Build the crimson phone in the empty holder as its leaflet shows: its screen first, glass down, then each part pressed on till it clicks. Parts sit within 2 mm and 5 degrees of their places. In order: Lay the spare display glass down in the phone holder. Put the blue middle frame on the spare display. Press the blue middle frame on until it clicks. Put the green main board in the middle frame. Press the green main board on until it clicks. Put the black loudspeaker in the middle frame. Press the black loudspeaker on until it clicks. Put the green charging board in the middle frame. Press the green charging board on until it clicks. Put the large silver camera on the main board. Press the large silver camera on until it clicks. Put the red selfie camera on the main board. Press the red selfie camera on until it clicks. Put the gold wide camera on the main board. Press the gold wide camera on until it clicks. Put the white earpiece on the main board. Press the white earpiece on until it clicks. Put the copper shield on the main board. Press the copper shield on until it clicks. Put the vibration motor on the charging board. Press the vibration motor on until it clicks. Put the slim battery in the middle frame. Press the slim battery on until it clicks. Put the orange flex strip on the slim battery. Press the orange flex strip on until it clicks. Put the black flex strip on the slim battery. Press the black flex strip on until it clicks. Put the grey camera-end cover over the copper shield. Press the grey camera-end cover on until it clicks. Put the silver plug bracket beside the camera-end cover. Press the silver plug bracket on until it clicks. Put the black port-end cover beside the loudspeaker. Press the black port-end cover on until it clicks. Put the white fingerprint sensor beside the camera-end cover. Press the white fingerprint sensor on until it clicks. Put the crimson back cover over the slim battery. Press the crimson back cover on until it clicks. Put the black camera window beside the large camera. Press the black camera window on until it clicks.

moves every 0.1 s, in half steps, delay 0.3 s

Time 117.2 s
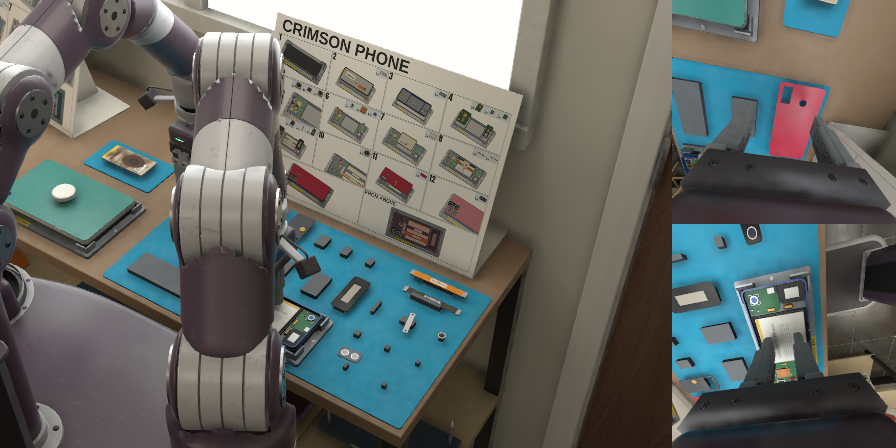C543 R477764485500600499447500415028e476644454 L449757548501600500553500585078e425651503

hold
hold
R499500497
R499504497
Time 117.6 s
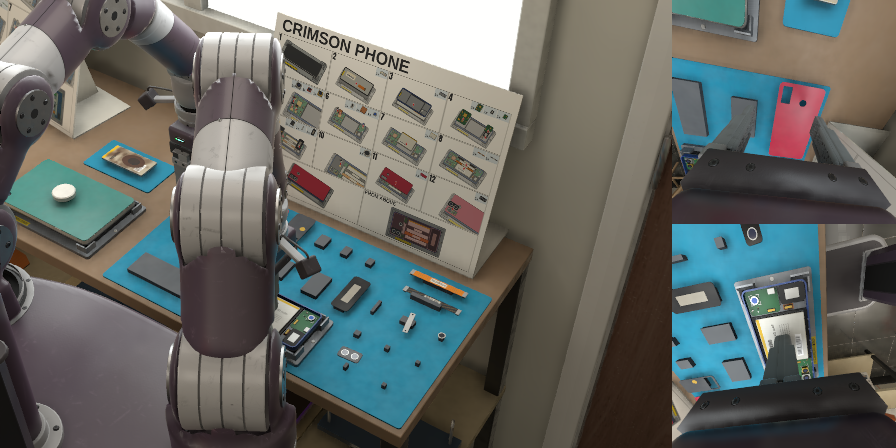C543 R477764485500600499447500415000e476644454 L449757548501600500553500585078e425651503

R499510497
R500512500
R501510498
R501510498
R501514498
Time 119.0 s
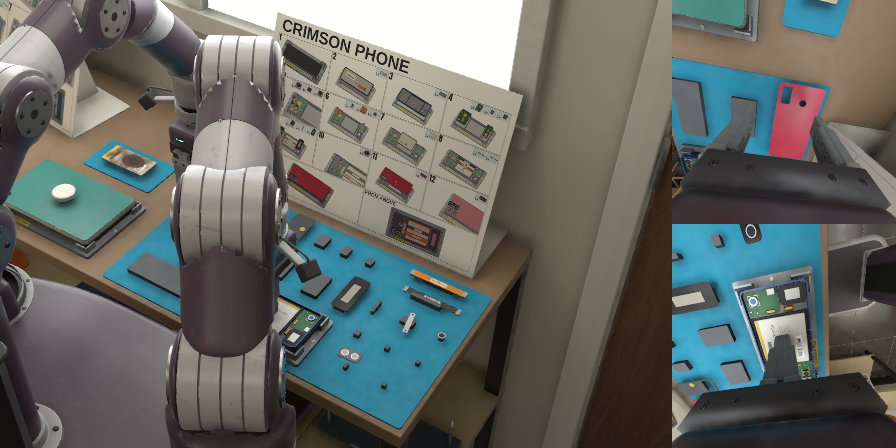C543 R478765485500600499447499415000e477644454 L449757548501600500553500585078e425651503

R610490529
R612492530
R612496530
R609500531
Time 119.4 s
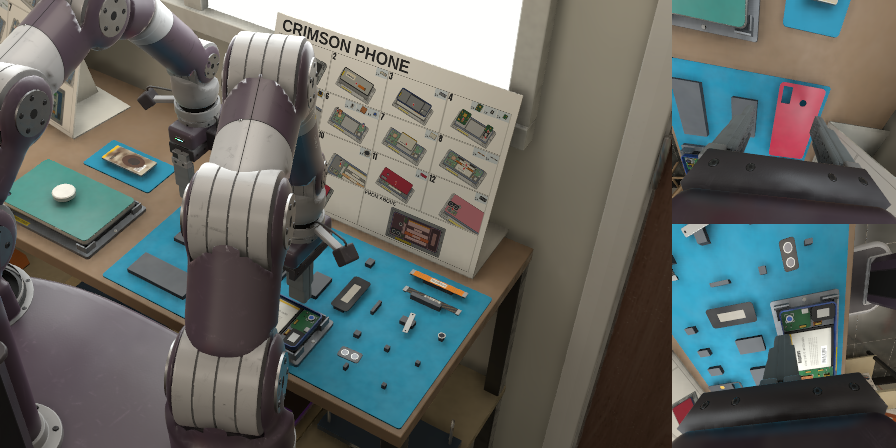C543 R495762490499600499447499415000e489645454 L449756548501600500553499585078e425651503

R609502531
R607504530502500497500
R600506526
R586506523
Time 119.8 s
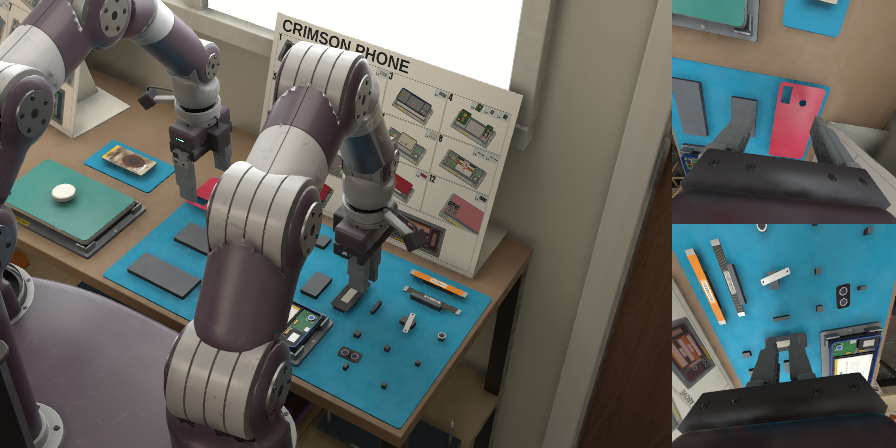C543 R515761495499600499447498415018e499649455 L449756548501600500553499585078e425651503

R562504517
R542504511
R520502505
hold
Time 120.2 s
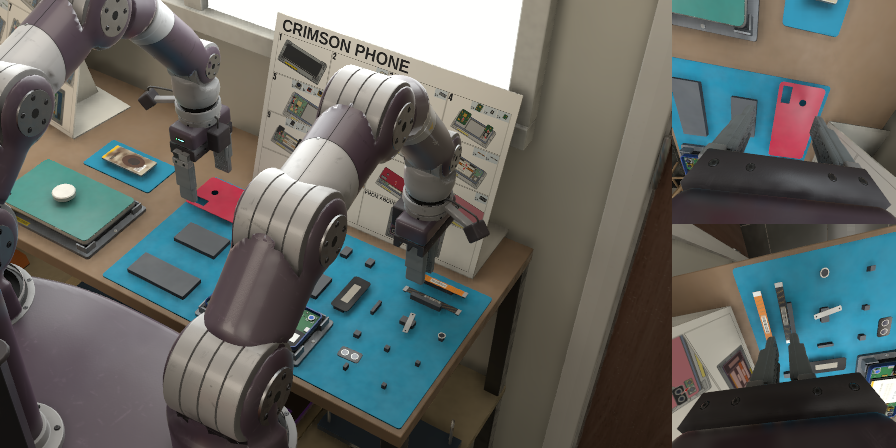C543 R537763501499600499447499415018e511659457 L449756548501600500553499585078e425651503

R500496500
hold
hold
hold
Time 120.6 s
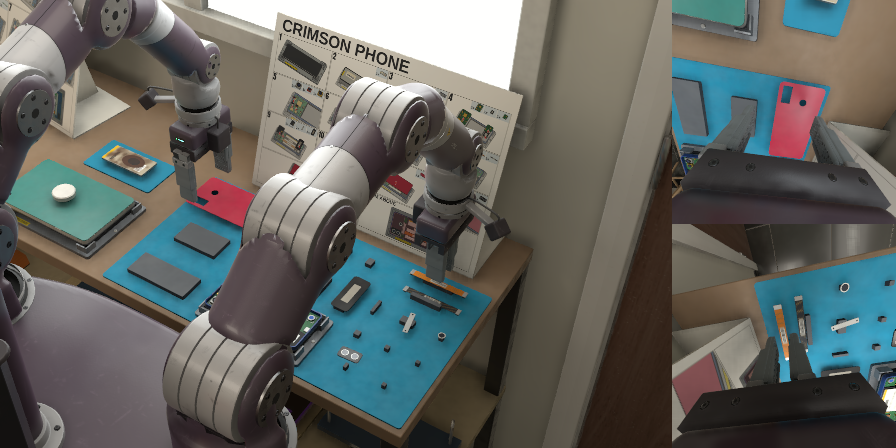C543 R541763502500600499447499415018e512661457 L449756548500600500553500585078e425651503

hold
R498498499
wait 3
R498510499 Le498510496
R500522500
R498526499
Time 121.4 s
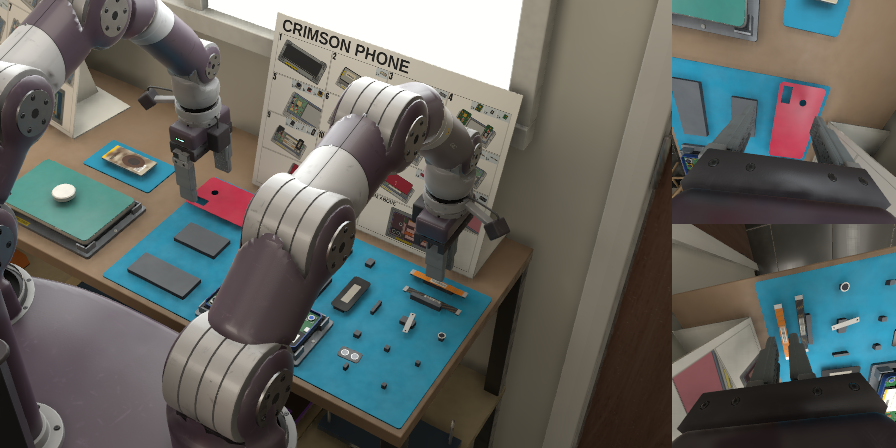C543 R541763503500600499447500415018e512661457 L449756548500600500553500585078e425651503

R500520500
R499518497
R499510497
R499504497
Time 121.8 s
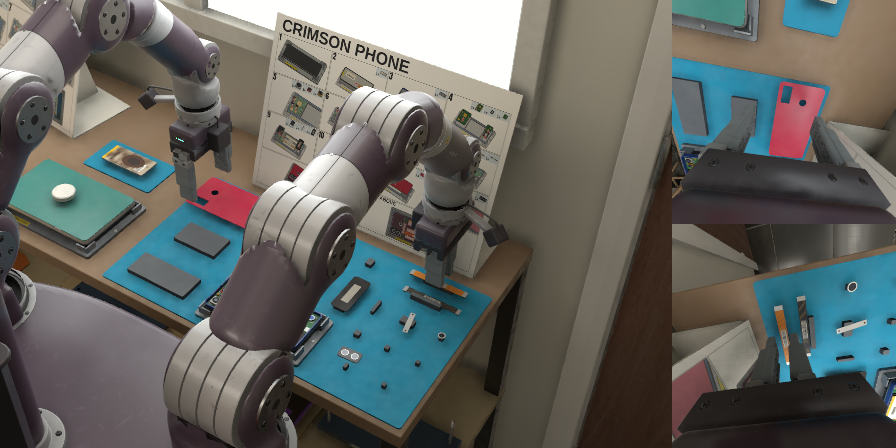C543 R541768503500600499447500415018e513665458 L449756548500600500553500585078e425652502

hold
hold
R498498499500500500497
hold
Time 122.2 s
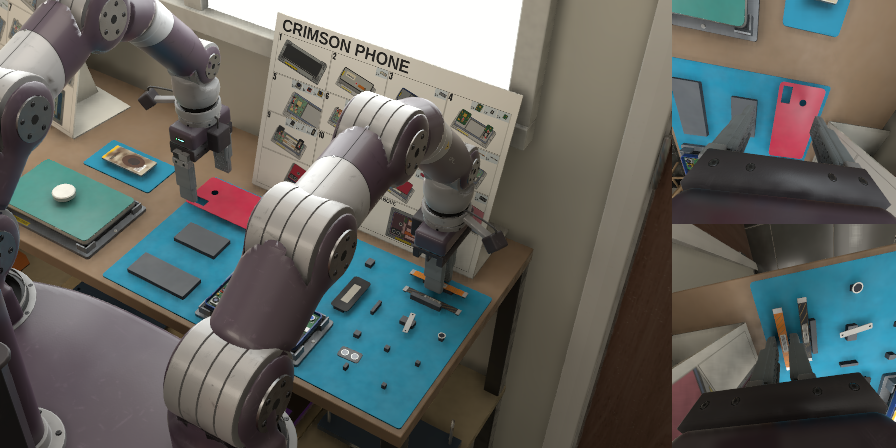C543 R541770503500600499447500415018e513666458 L449756548500600500553500585078e425652502

R499498497500500500497
R499498497
R499498497500500500497
hold
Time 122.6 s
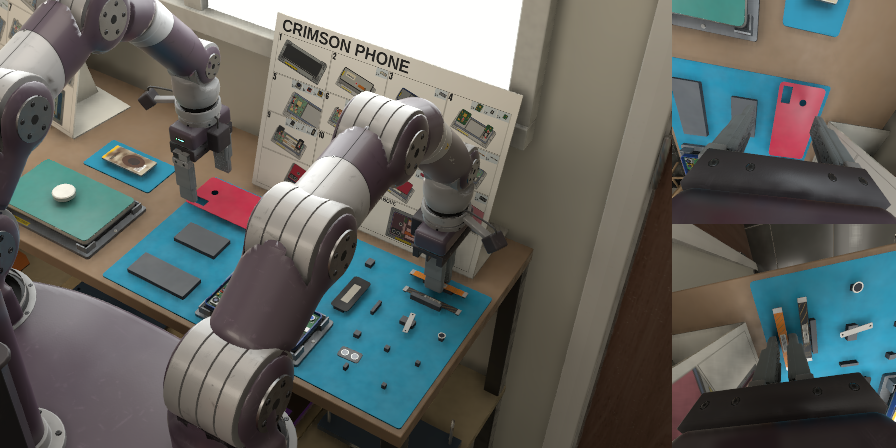C543 R541770503500600499447500415012e513666458 L449756548500600500553500585078e425652502

R498488499
R498470499
R487462495
R467468485
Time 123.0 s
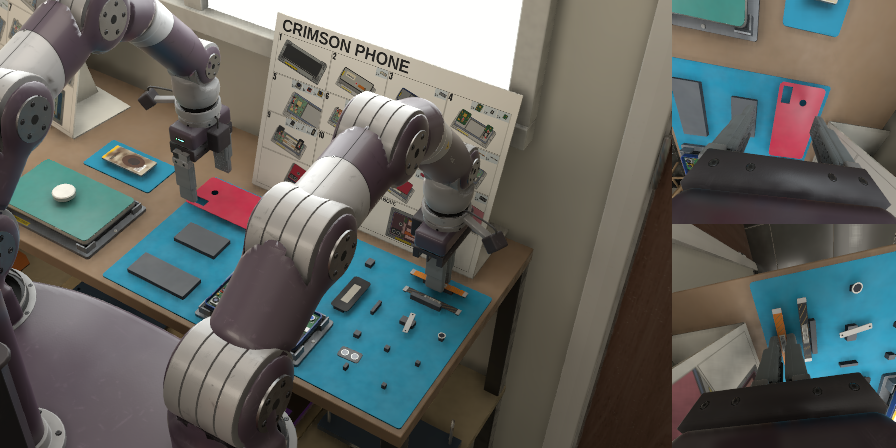C543 R541769503500600499447499415011e513666458 L449756548500600500553500585078e425652502

R443478478
R421484473
R407488469
R402492466
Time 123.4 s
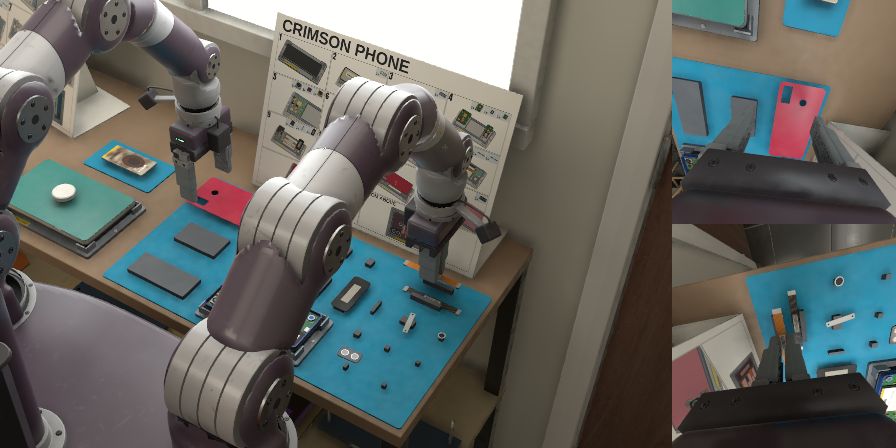C543 R534763501501600500447500415011e509658456 L449756548500600500553500585078e425652502

R403494464
R405496465
R405500465
R404502467
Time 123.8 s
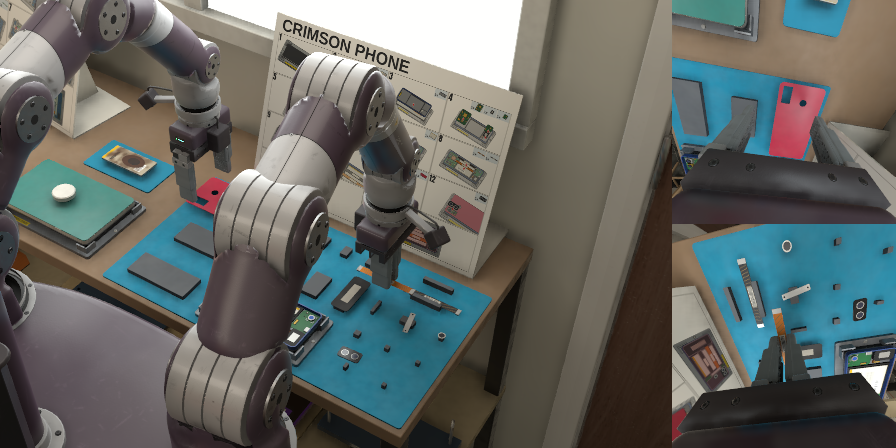C543 R517761495501600500447500415011e501651455 L449756548500600500553500585078e425652502

R402504466
R403504464
R410506468
R418506471
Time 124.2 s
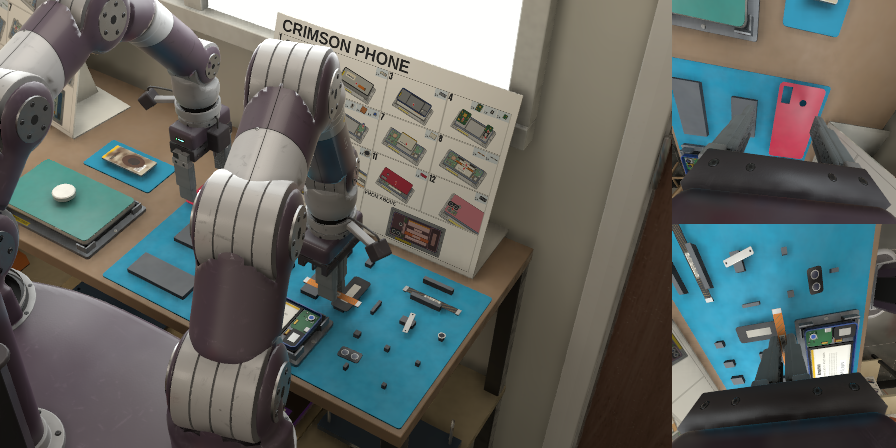C543 R495762488501600500447500415011e487644452 L449757548500600500553500585078e425652502

R435506476
R453504482
R472502488
hold
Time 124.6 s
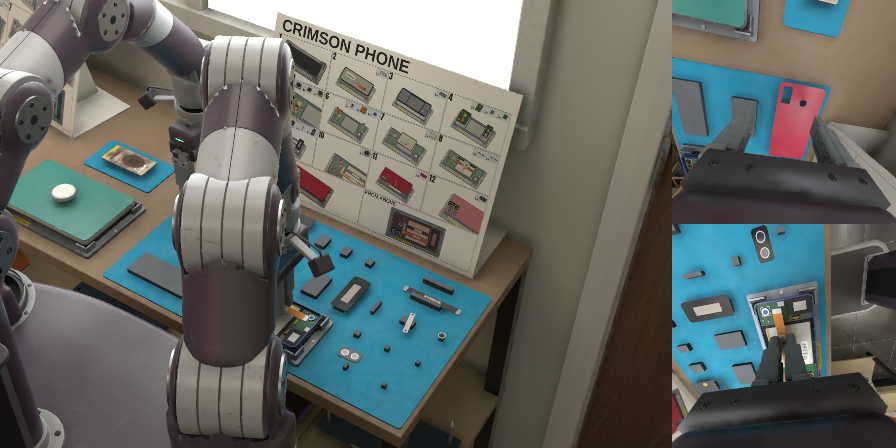C543 R480763483501600499447500415011e478643451 L449756548500600500553500585078e425652502

hold
hold
hold
R498504499499498502497
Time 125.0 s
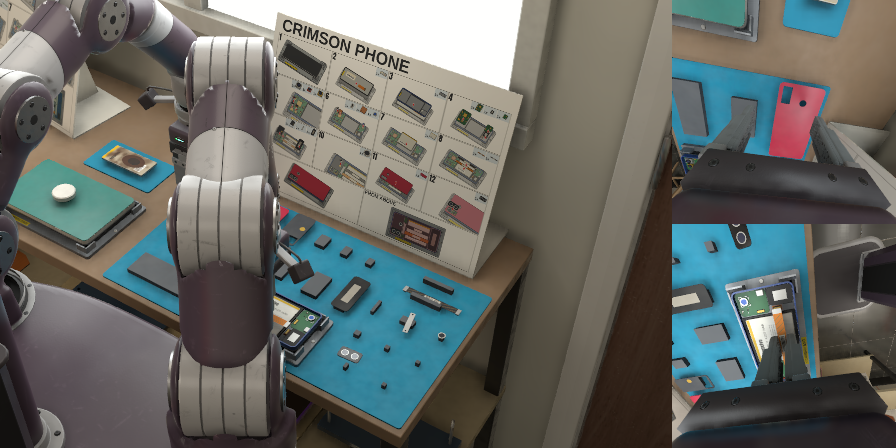C543 R475763482501600499447500415011e474643451 L449757548501600500553500585078e425652502

R498508499
R498508499502500501500
R501506498
R499504497
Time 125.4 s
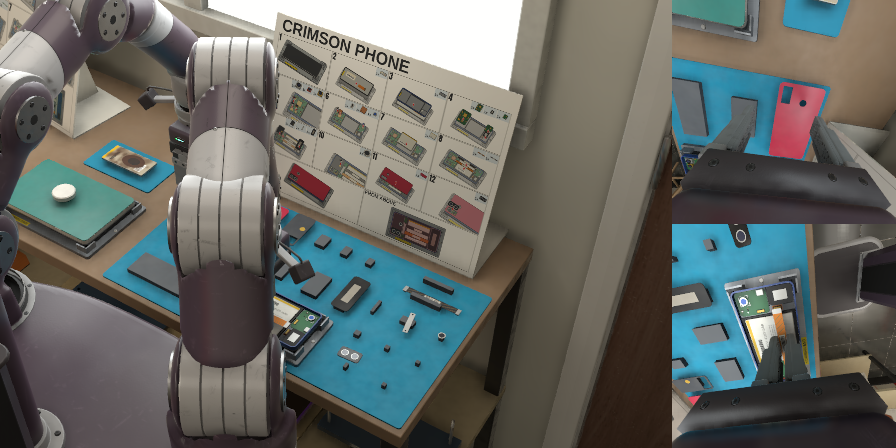C543 R475764482500600499448499415010e475644452 L449756548501600500553500585078e425652502

R499504497500500500506
hold
hold
hold
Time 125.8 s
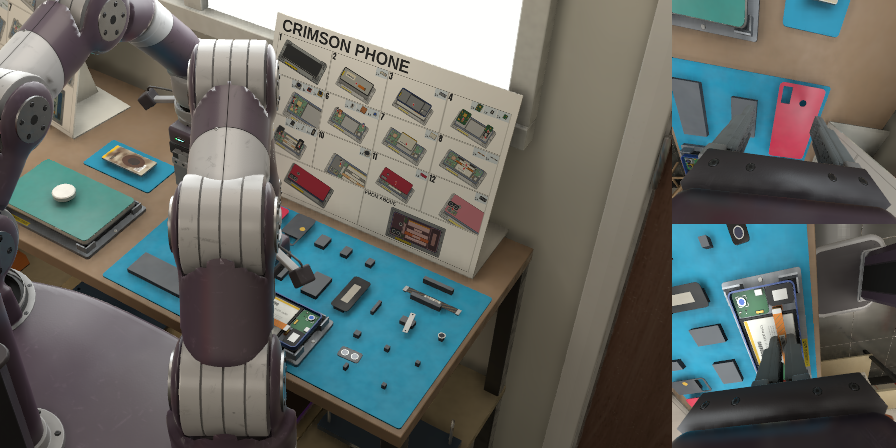C543 R475766482500600500447500415010e475644452 L449756548501600500553500585078e425652502

hold
hold
R501498498
R501492498
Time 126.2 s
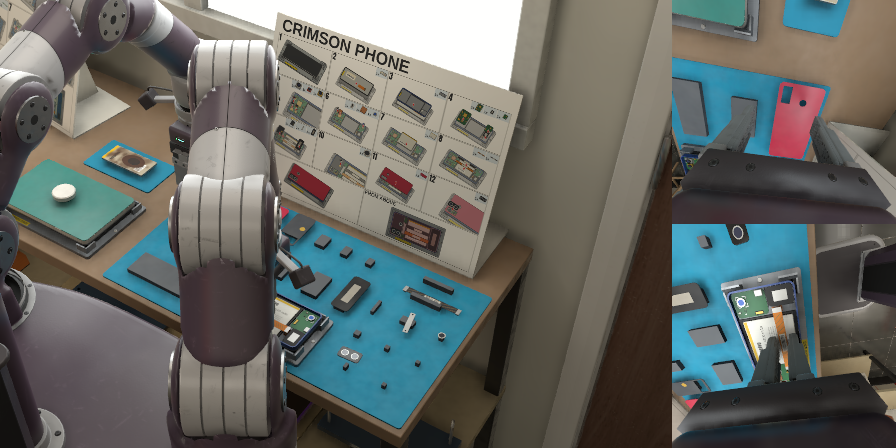C543 R475766482500600499447499415016e475645452 L449757548501600500553500585078e425652502

R501488498
hold
R502496497
R501498498500500500484
hold
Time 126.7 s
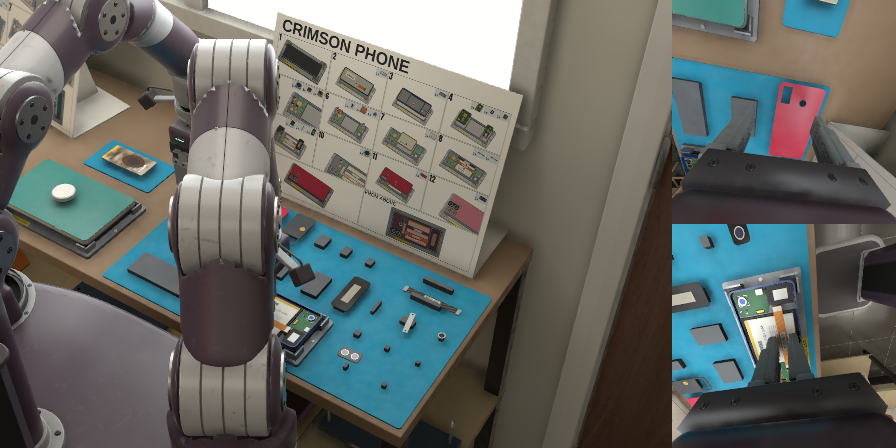C543 R475765482500600499447499415016e475644452 L449757548501600500553500585078e425652502

hold
hold
hold
R499502497
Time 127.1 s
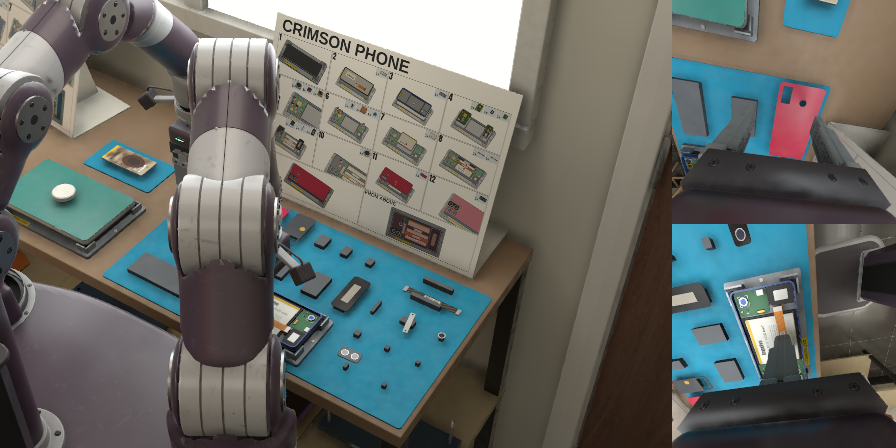C543 R475764482500600499447499415000e475644452 L449757548501600500553500585078e425652502

R499506497
R501510498
R501510498
R502510497
R500512496
hold
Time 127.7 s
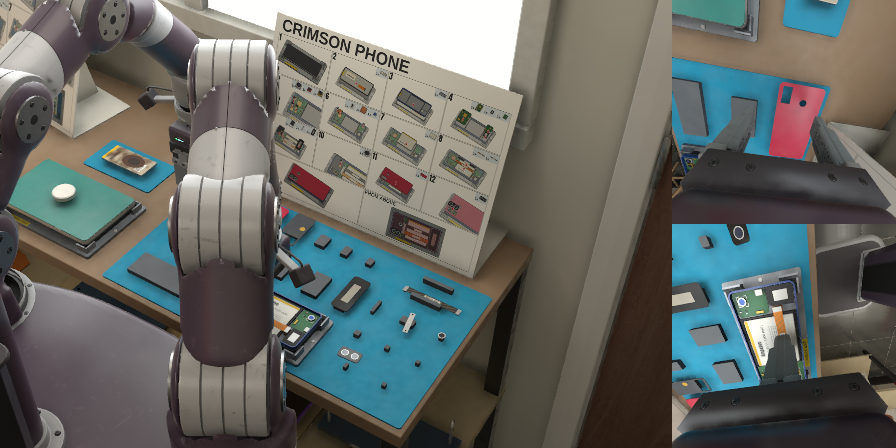C543 R475766482500600499447499415000e475645452 L449756548501600500553500585078e425652502

hold
R502498497
R505488496
R525482501
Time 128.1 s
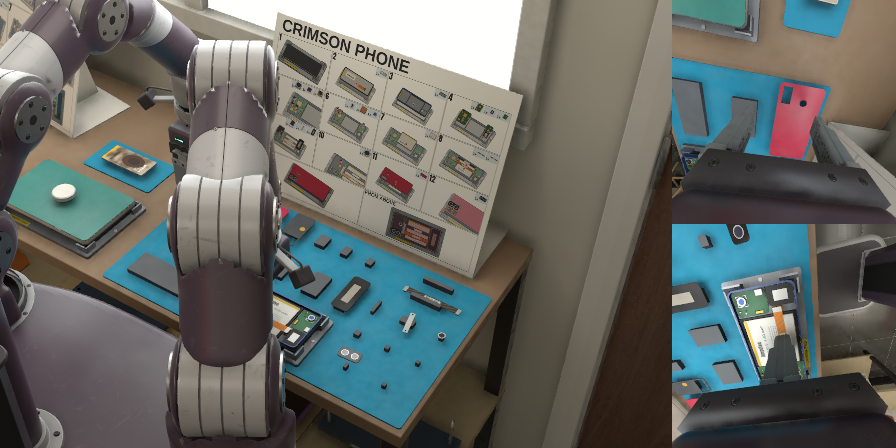C543 R475766482500600500447500415000e475645453 L449757548501600500553500585078e425652502

R548480505500500500518
R576484509
R595488511
R601490513
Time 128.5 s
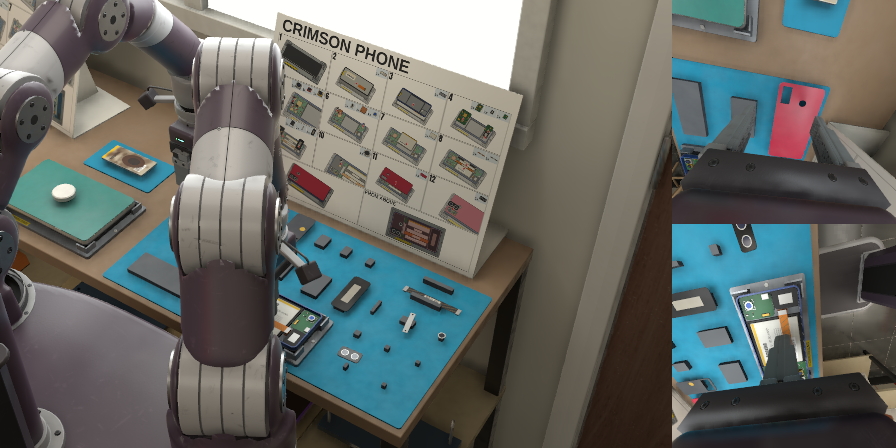C543 R480763482500600499447499415000e478643451 L449756548501600500553500585078e425652502

R604492512501500498500
R602494511
R604496512
R603500514
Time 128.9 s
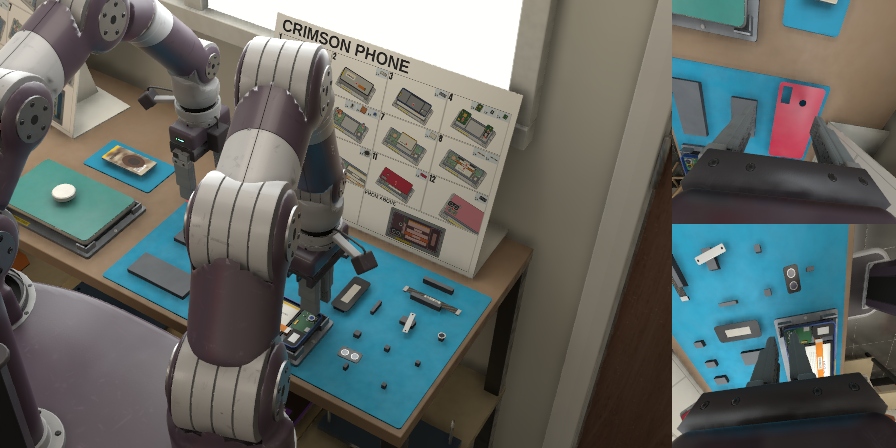C543 R497761485499600499447499415018e487643451 L449757548501600500553500585078e425652502

R603502514
R601504513
R601504513
R592504512
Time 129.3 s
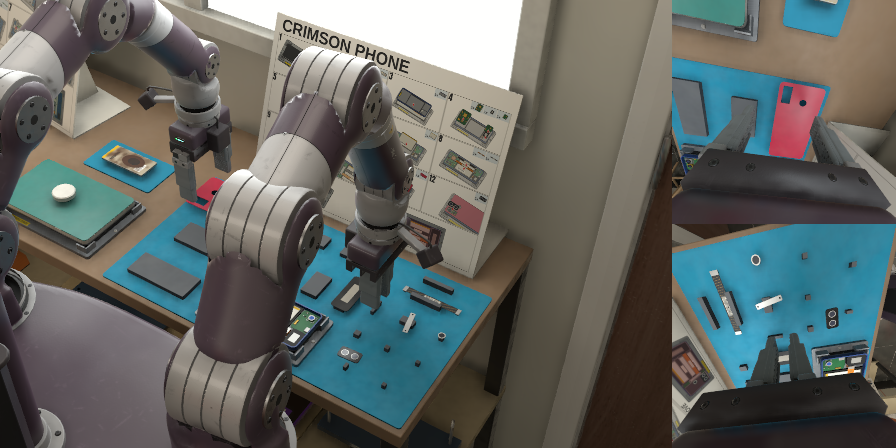C543 R521762488499600499447499415018e503648450 L449756548501600500553499585078e425652502

R577504510
R558504508
R539502504
R520500502
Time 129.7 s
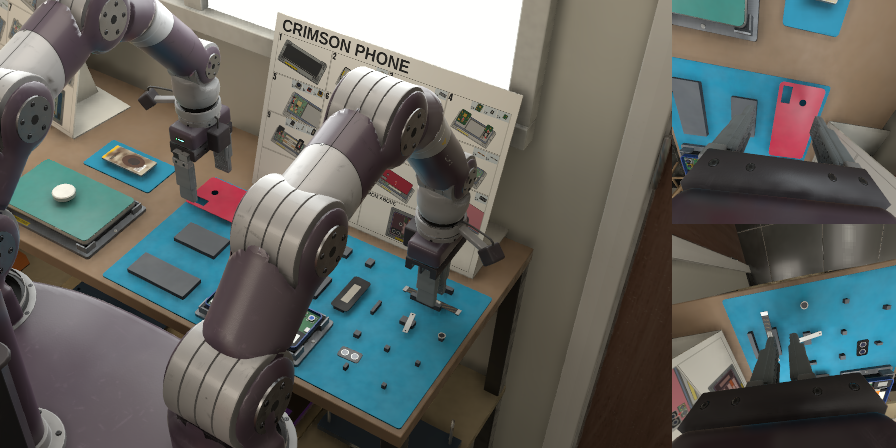C543 R540763490499600499447499415018e513655451 L449756548501600500553499585078e425652502

hold
hold
hold
hold
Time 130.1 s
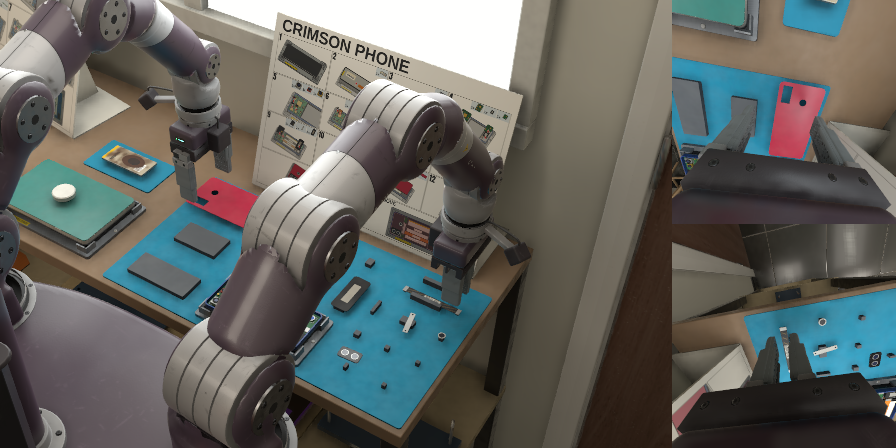C543 R546763491499600499447499415018e516657451 L449756548500600500553500585078e425652502

R498508499
R499520497499500497500
R499526497
R498522499
R498520499
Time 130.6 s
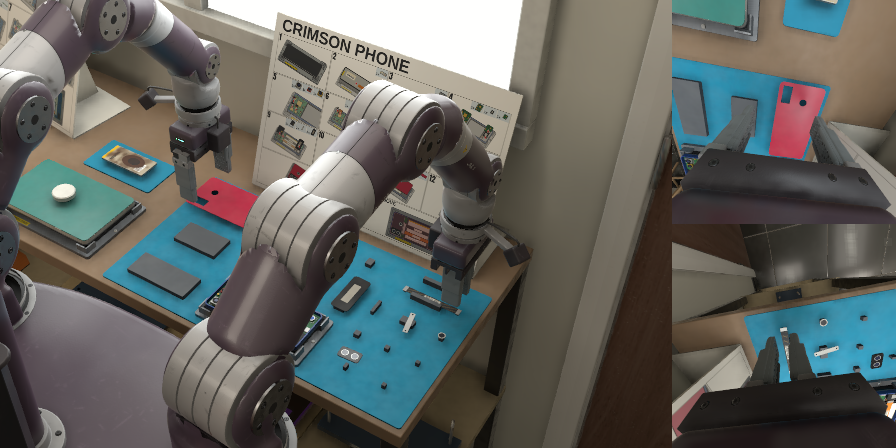C543 R546765491500600499447499415018e516658451 L449756548500600500553500585078e425652502

R499518497
R499514497
R500508500
hold
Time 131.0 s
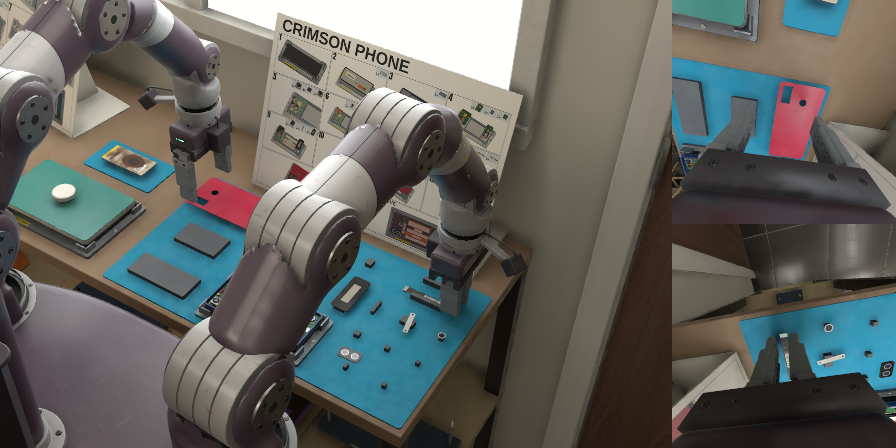C543 R545770491500600499447499415018e517662453 L449756548500600500553500585078e425652502

R499500497
R499498497502500501497
hold
R498498499500500500497
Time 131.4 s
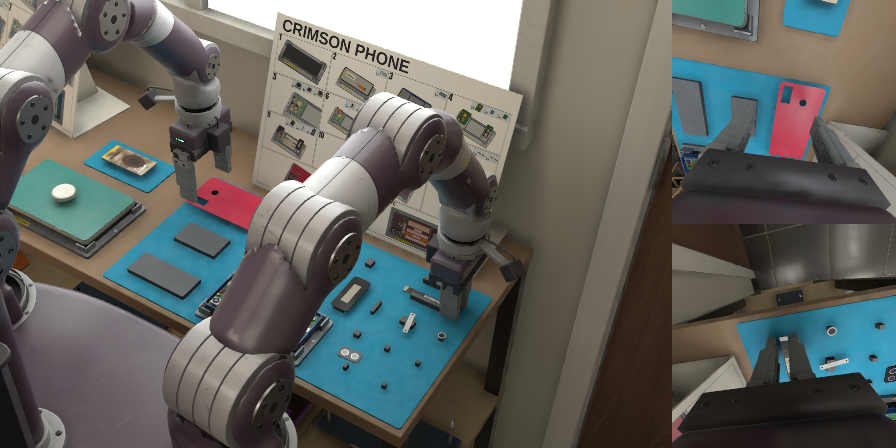C543 R546772491501600499447499415018e517663453 L449756548500600500553500585078e425652502

R498498499500500500497
R498498499500500500497
R499498497500502500497
hold
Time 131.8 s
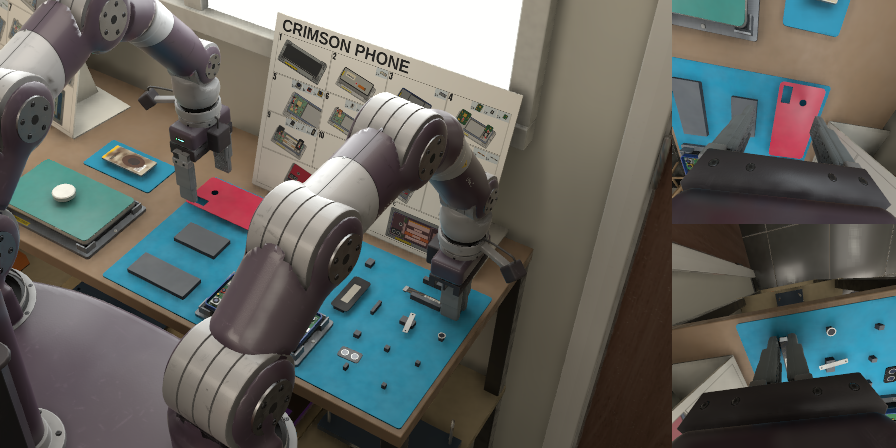C543 R545772491500600499447499415012e517663453 L449756548500600500553500585078e425652502

hold
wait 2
R498472499
R494448499
R475448495
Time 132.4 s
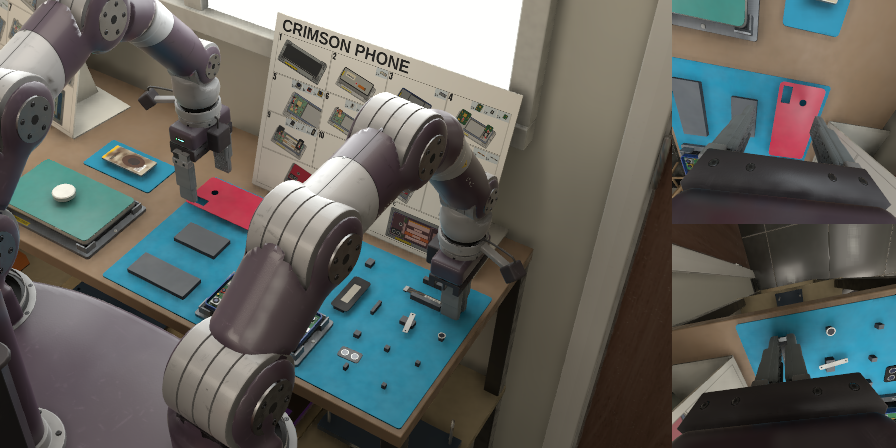C543 R546772490500600499447499415011e517663453 L449756548500600500553500585078e425652502

R450468490
R425482486
R406488482
R395490481
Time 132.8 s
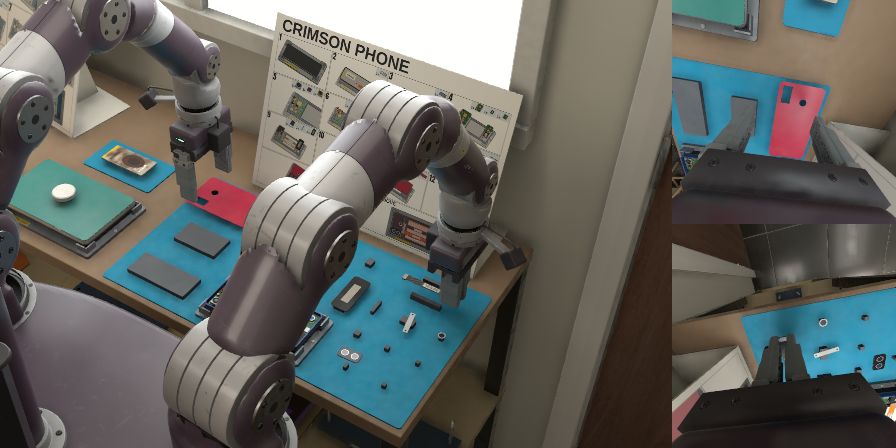C543 R542764490500600500447500415011e513655451 L449756548500600500553500585078e425652502

R394494480
R394498480
R395500481
R395502481
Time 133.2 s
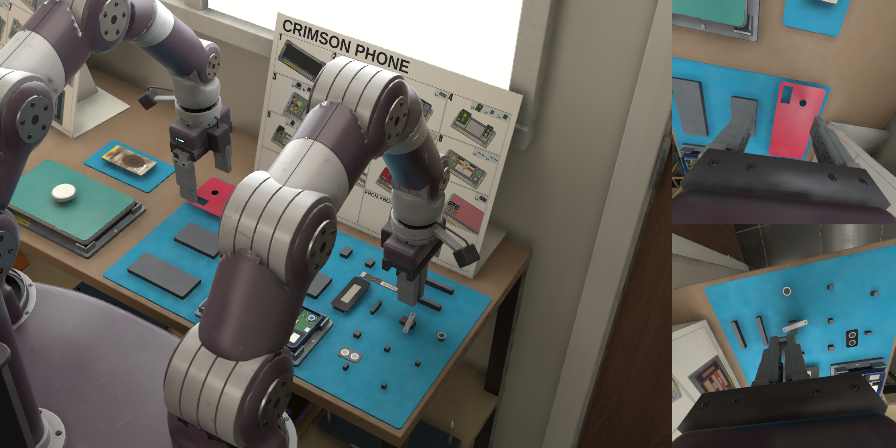C543 R526762488501600500447500415011e505649450 L449757548500600500553500585078e425652502

R398506480
R408508483
R419508485
R440506488501498503500
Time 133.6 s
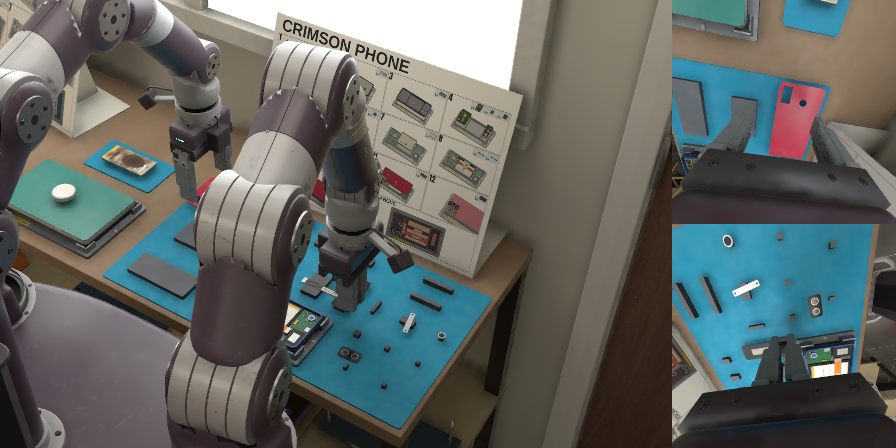C543 R505762484501600499447500415011e492644450 L449757548500600500553500585078e425652502

R459504490
R480502495
R492500498
hold
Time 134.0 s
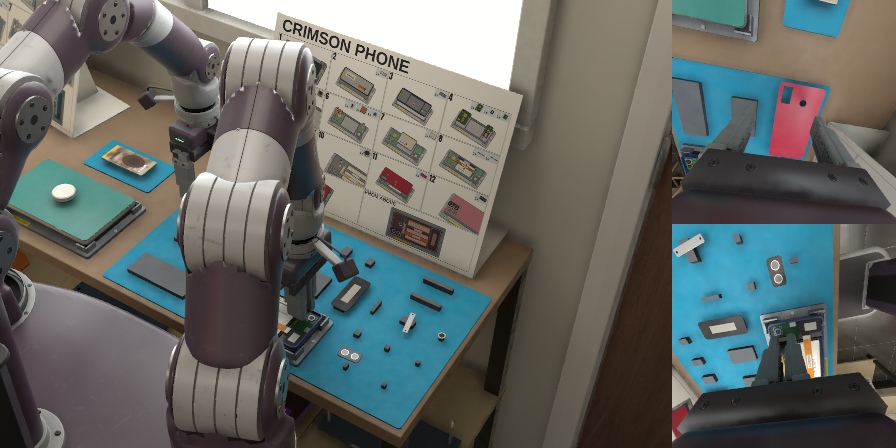C543 R488763482501600499447500415011e483643450 L449757548500600500553500585078e425652502

hold
R499502497500500500497
R500506496
R500506496
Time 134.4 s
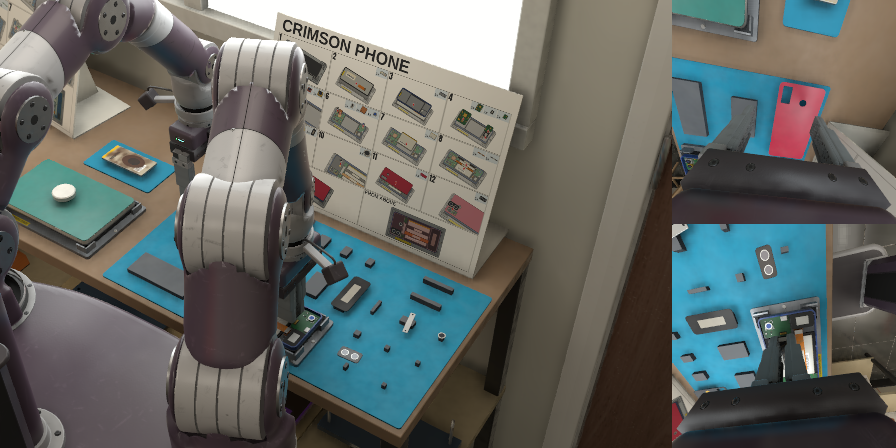C543 R486764481500600500448500415011e481643451 L449757548500600500553500585078e425652502

R501506498
hold
R499502497500500500506
R499500497
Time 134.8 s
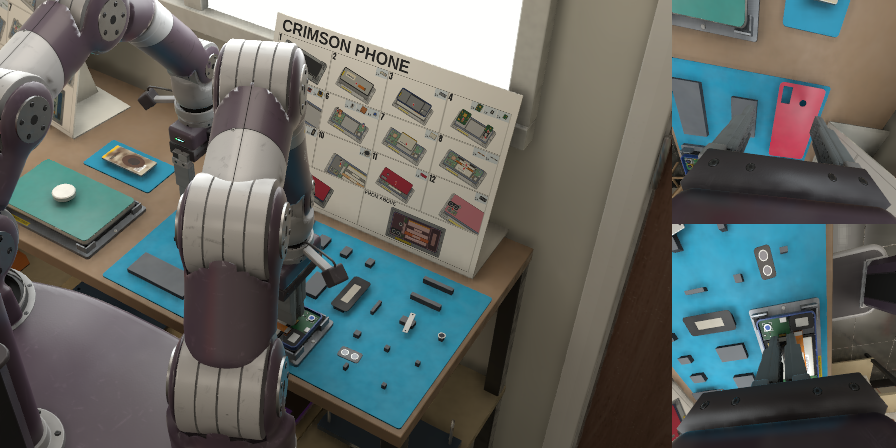C543 R486765481500600499448500415010e482644451 L449756548501600500553500585078e425652502

hold
R500494500
R497490501
R484492507
